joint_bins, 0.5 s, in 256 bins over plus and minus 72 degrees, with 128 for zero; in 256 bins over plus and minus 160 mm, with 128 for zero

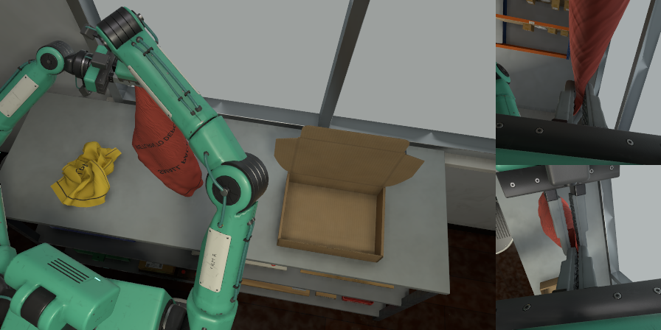R joints 140 8 -106 61 128 -93 -39, 616 3 640, 27 10 -96, 96 -1 27, 3. L joints 95 33 -60 85 135 -56 143, 619 14 611, 1 -98 -20, 100 1 0, 11. Torso joints 709. Base. Camera 5 -367 1457, 45 8 -89, 17 -98 0

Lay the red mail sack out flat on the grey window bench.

128 128 128 128 128 128 128 13 114 134 129 138 126 132 121 25 128 128 128 128
